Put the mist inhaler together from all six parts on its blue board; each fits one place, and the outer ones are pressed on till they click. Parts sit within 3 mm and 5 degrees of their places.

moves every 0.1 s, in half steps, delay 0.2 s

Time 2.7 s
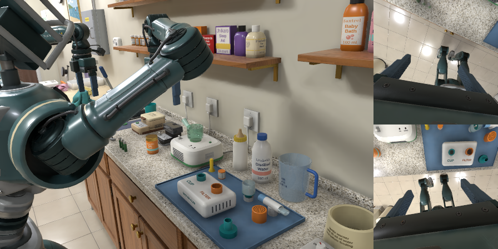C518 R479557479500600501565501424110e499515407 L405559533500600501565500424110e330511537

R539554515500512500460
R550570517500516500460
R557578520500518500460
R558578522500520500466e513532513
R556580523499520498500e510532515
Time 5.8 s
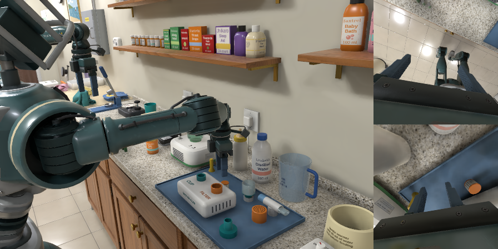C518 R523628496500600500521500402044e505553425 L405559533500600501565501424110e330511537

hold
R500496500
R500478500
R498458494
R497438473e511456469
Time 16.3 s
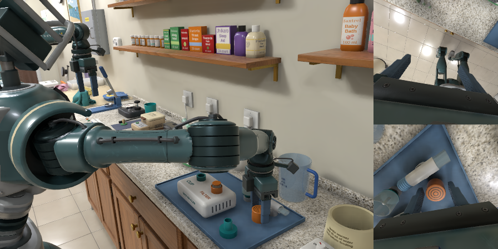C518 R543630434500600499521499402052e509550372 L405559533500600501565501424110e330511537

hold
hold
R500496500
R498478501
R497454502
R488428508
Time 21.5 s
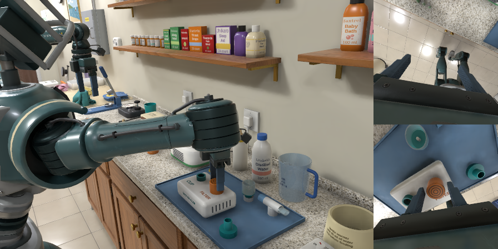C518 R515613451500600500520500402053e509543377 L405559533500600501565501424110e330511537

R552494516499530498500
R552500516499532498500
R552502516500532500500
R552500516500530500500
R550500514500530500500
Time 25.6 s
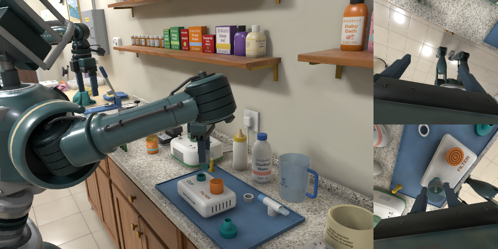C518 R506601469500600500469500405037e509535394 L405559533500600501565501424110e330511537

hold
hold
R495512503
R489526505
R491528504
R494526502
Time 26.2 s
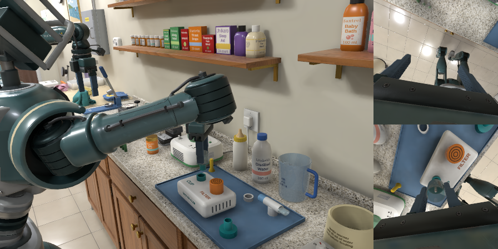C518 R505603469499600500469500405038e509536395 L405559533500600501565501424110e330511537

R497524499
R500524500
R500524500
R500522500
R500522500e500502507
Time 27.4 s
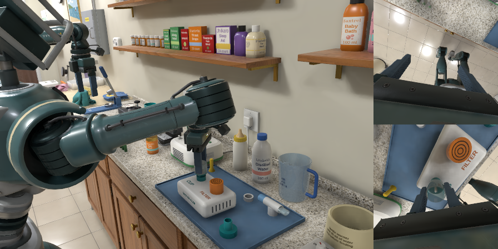C518 R504611470500600500469500405039e510539397 L405559533500600501565500424110e330511537

R500496500
hold
hold
hold
hold
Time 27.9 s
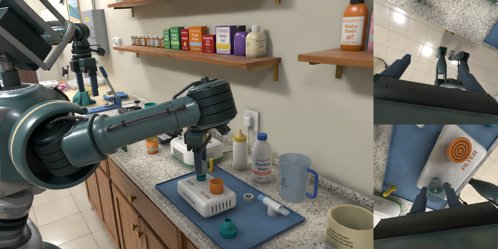C518 R504611470500600500469500405039e510539397 L405559533500600501565500424110e330511537

R500500500500500500500
hold
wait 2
R500500500497500499514
hold
hold
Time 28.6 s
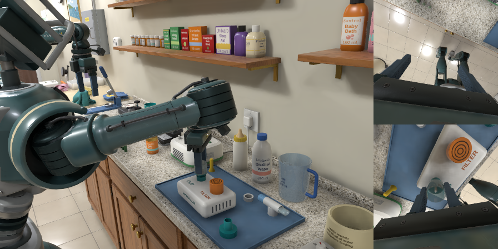C518 R504611470500600501469501405039e510539396 L405559533500600501565501424110e330511537

hold
R500492500
R500472500
R503452508500504500500
R509436528500510500500
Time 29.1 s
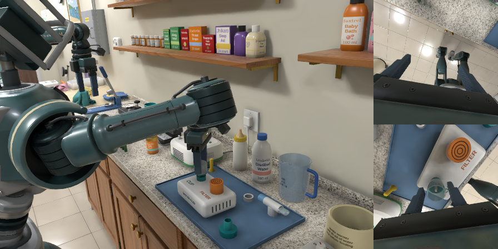C518 R504609470500600500469500405053e510538397 L405559533500600501565501424110e330511537

R514446553500518500500
R518486574500528500500
R522524587500534500479
R525542592499534498500
R525546592499534498500
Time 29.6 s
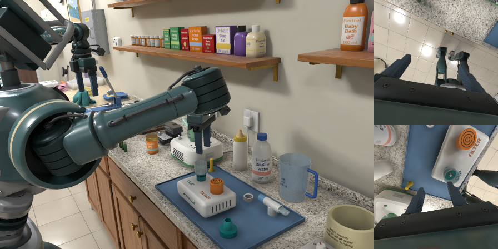C518 R507599483500600500454499411053e508534406 L405559533500600501565501424110e330511537

R525546592502534499500
R521540582502530499500
R516532564501524497500
R511522541501516497500
R505512518
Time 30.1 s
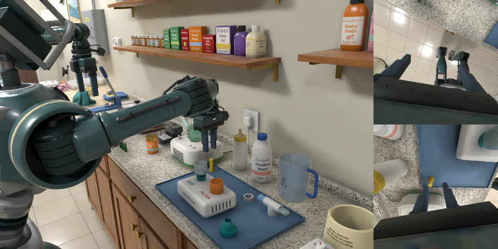C518 R513611506499600499429498429032e501543432 L405559533500600501565501424110e330511537

R502504503502502499500
hold
hold
R502512499
R502526499
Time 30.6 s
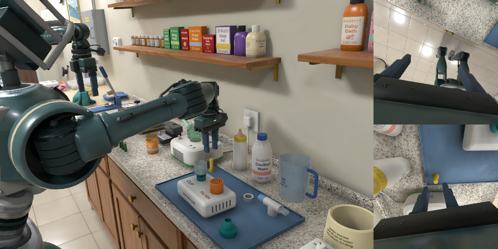C518 R514613510500600499426499433032e498547437 L405559533500600501565501424110e330511537

R502540499
R500544500e498516504
R500538500
R500530500
R500518500
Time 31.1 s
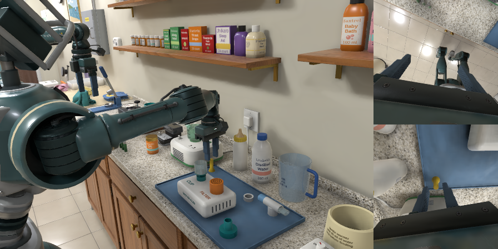C518 R515621509500600499426499433032e498550438 L405559533500600501565500424110e330511537

hold
hold
R500500500500500500478
hold
hold
hold
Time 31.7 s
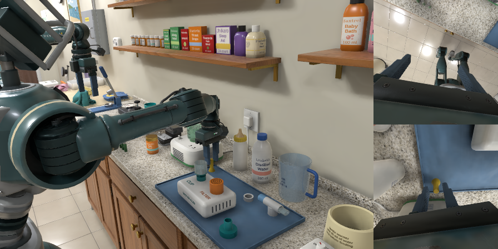C518 R515624509500600499426499433027e498552439 L405559533500600501565501424110e330511537

hold
hold
R500496500
R499480496500500500497
R497462488
R491442465
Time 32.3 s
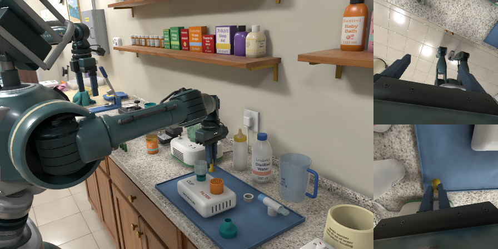C518 R515624509500600499426499433012e498552439 L405559533500600501565501424110e330511537

R487428444
R483424432
R482426426
R482430423
R481434421
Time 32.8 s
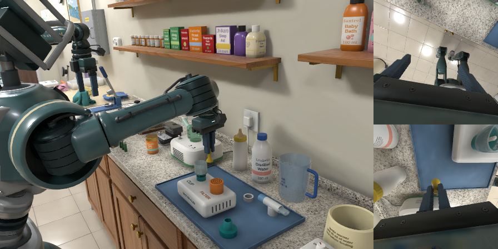C518 R512608499500600500426500433012e504540425 L405559533500600501565500424110e330511537

R479448415e507462413
R477464412
R482482426
R486498447
R494504473
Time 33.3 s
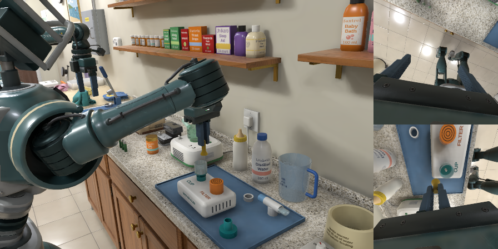C518 R507593476501600500426501433012e507529402 L405559533500600501565500424110e330511537

R499502491
hold
hold
R496514501
R494528502
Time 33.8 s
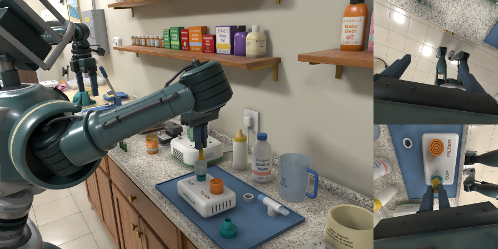C518 R505592469500600499426500433012e507530395 L405559533500600501565500424110e330511537

R496532501
R497528499
R499526498
R500524500
R500524500
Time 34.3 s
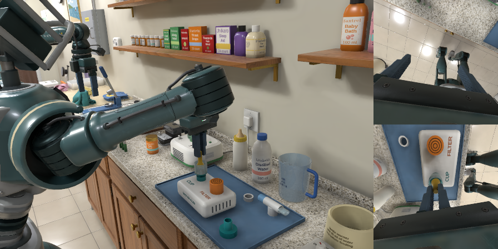C518 R504599469500600499426500433012e508532395 L405559533500600501565501424110e330511537

R500524500
hold
R500504500
R500502500
hold
R500502500501500502513
hold
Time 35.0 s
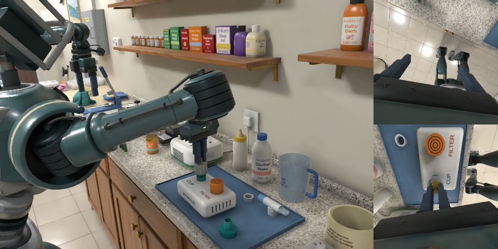C518 R504604469500600499426500433012e509534396 L405559533500600501565501424110e330511537

hold
hold
R500496500
R502478496
R504462485500502500515e494480484
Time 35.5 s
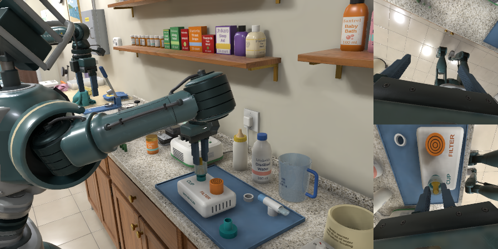C518 R504604469500600500426500433025e509535396 L405559533500600501565501424110e330511537

R514470452499504498500
R523490420500508500500
R530516401498510501500
R530532401498510501500
R529540403500510500500
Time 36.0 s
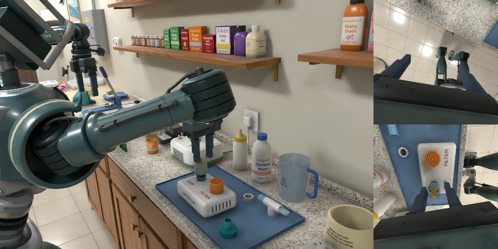C518 R507599459500600500423500436040e508533385 L405559533500600501565500424110e330511537

R528542402500510500500
R528542402498510501500e469534415
R527540407498510501500
R522532428500508500500
R515524447
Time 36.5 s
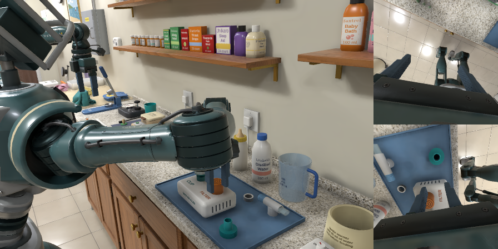C518 R515609432500600500418499443040e503543359 L405559533500600501565500424110e330511537

R508512473499502498500
hold
hold
hold
hold
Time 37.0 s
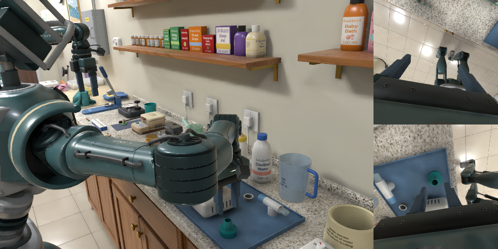C518 R519614420500600500415500447040e497549349 L405559533500600501565500424110e330511537

R503518501
R503538501
R503550501
R503554501
R500550500
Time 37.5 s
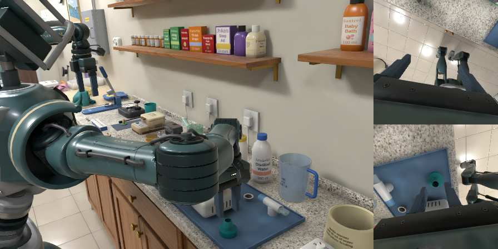C518 R519618420500600499415500447040e498550350 L405559533500600501565501424110e330511537

R500540500
R500524500
hold
hold
R499506498498500501475
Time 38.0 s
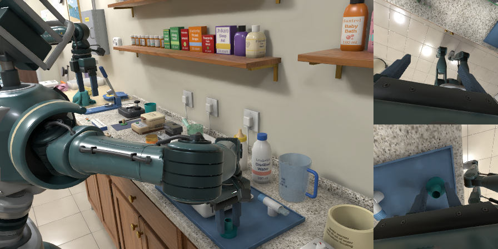C518 R520629420500600500415500447040e499551352 L405559533500600501565500424110e330511537

hold
hold
hold
hold
R499506498499500503500
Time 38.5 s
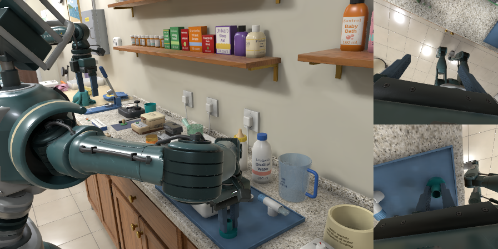C518 R520629420501600499415500447021e499551352 L405559533500600501565500424110e330511537

R497494499
R497476502499500503494
R495450518500500500500
R489430538
R484422556
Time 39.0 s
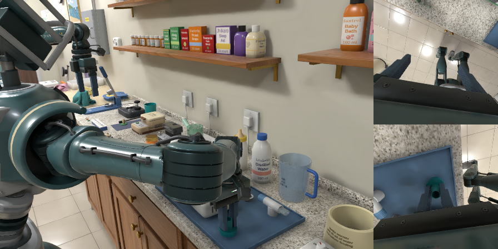C518 R520627421500600499415499447020e499551352 L405559533500600501565501424110e330511537

R482424567
R480428571
R481428573
R479430574
R477436578
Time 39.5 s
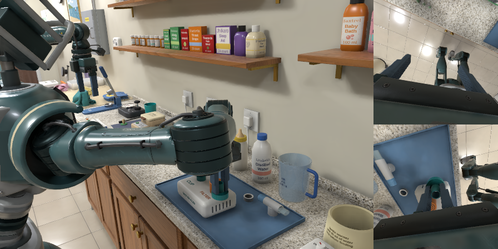C518 R515607436500600499415500447020e504543362 L405559533500600501565501424110e330511537

R476450583
R475472589e508466588
R478494579e504476579
R485508560
R490512536
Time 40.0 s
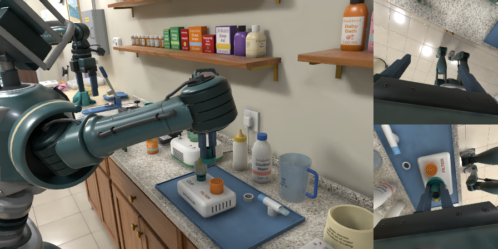C518 R509592458500600499415499447020e508533383 L405559533500600501565501424110e330511537

R496506515
hold
hold
R494514506
R487526513
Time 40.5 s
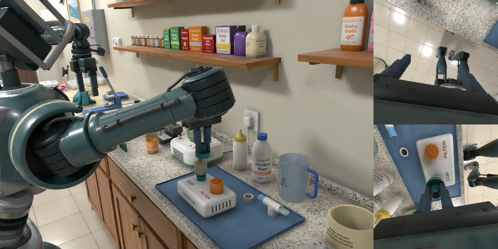C518 R506594467500600500415499447020e508532392 L405559533500600501565501424110e330511537

R489528512
R494526506
R498526501
R500526500
R500526500
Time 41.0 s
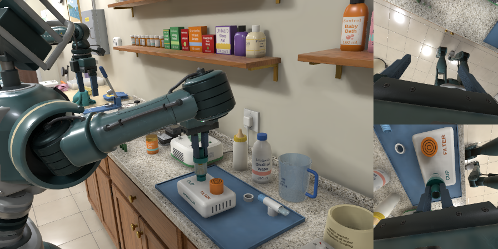C518 R504600469500600499415499447020e509534395 L405559533500600501565501424110e330511537

R501528497
R501526497
R501534497
R501536497
hold
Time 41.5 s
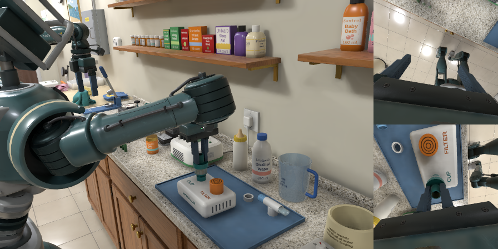C518 R504604469500600501415501447020e509536395 L405559533500600501565500424110e330511537

hold
hold
R502516496
R501500497
R501496497
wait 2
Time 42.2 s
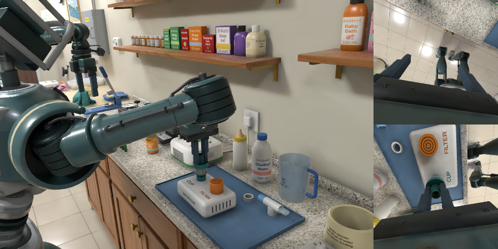C518 R504604469500600500415500447020e509536395 L405560533500600501565500424110e330511537

hold
hold
R500500500500500500500
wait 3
R500500500500500500514
hold
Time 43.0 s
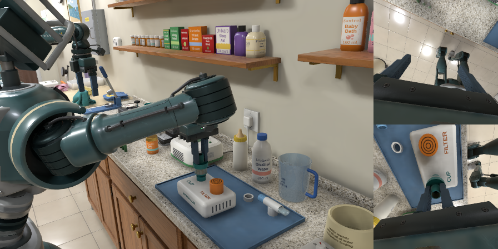C518 R504604469500600500415500447020e509536395 L405559533500600501565501424110e330511537

hold
hold
R502492499
R501472497498500501500
R513458491
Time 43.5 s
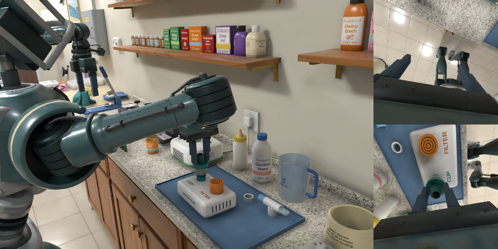C518 R504604469500600500415500447034e509536395 L405559533500600501565501424110e330511537

R541460475
R569480459500500500507
R580508451
R583530447
R583538447e501522466
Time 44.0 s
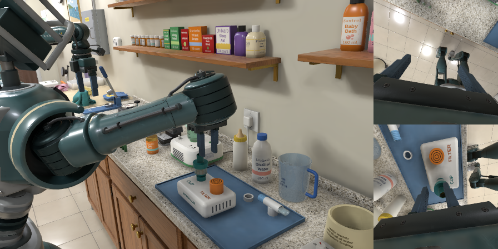C518 R512596464500600500415500447037e509535389 L405559533500600501565500424110e330511537

R584542449e501518476
R582540450
R582540450
R582540450
R574536456
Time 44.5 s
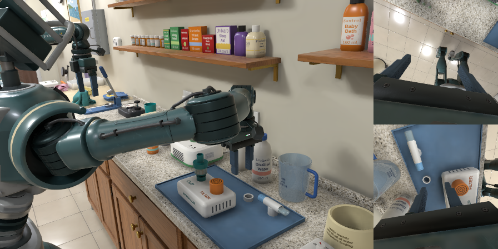C518 R535605450500600500415500447041e509541380 L405559533500600501565500424110e330511537

R556528465
R536516478
R517506489
hold
R500500500
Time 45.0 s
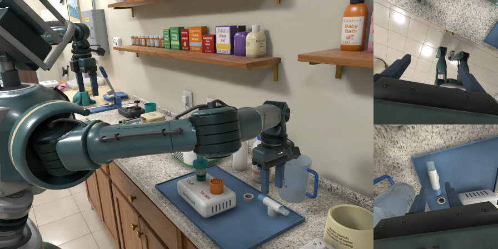C518 R553614439500600499415499447041e510547379 L405559533500600501565500424110e330511537

hold
R498506501
R499518503
R499532503500502500500
R499542503
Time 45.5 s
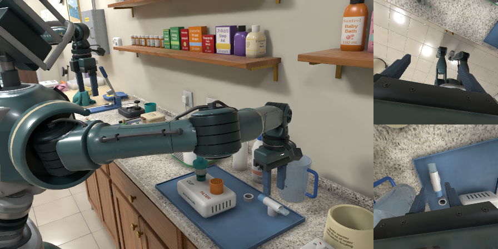C518 R553615439500600499415500447041e510547379 L405559533500600501565501424110e330511537

R498544501
R498540501
R500528500
R500514500
hold
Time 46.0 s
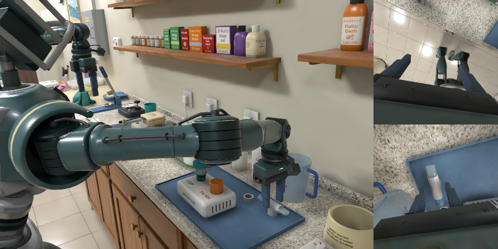C518 R553626440500600499415500447041e511551381 L405559533500600501565501424110e330511537

hold
R500500500500500500474
hold
hold
hold
hold
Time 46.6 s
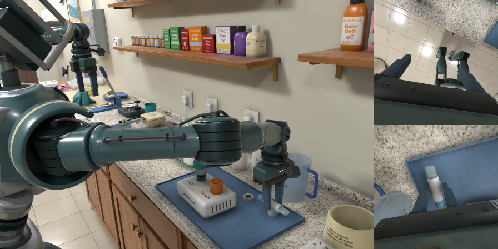C518 R553627440500600499415500447028e511552381 L405559533500600501565501424110e330511537

hold
R500494500
R500474500500500500492
R499448503e497474495
R495418503e496464493
R487402509e494464492
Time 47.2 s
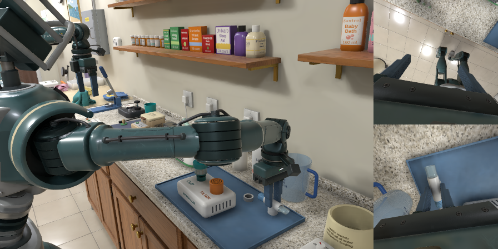C518 R553624440500600500415500447022e511551380 L405559533500600501565501424110e330511537

R469404518e494464494
R447418528e494466499
R429436538e495470503
R417454545e497474509
R411470550e498476518
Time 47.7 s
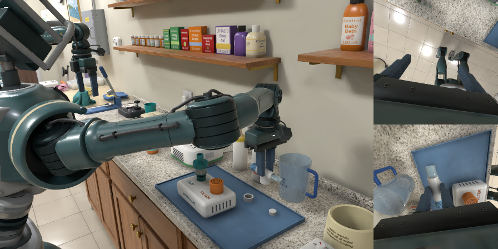C518 R546600444500600500415500447021e509541378 L405559533500600501565501424110e330511537

R407476552
R407478552
R409478551
R408480549
R417482545
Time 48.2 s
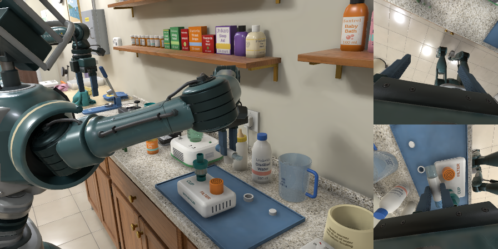C518 R522591457501600500415500447021e508534383 L405559533500600501565501424110e330511537

R437486535
R458490523
R482494512
hold
hold
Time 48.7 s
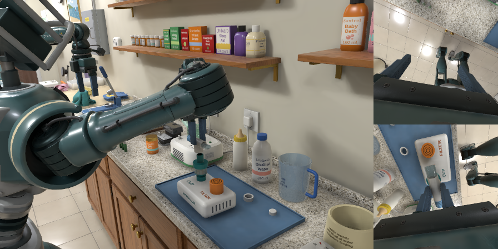C518 R502587467500600500415500447021e508530393 L405559533500600501565501424110e330511537

hold
hold
R508512504e500500507
R514524510e501502512
R511528509
R505526504
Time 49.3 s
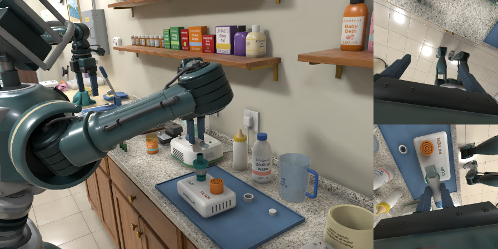C518 R502587468500600500415500447021e508530393 L405559533500600501565501424110e330511537

R501526502
R500528500
R499534498
R501536497
R502536499
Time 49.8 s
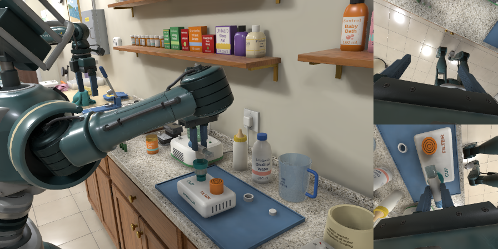C518 R504594470500600500415500447021e508532395 L405559533500600501565500424110e330511537

hold
hold
R501512497
R502500499
R500496500
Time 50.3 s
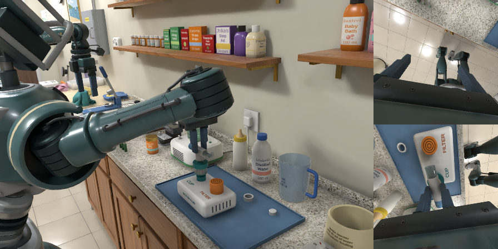C518 R504595470501600500415501447021e508533395 L405559533500600501565500424110e330511537

hold
hold
hold
R500500500500500500500
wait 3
R500500500500500500514
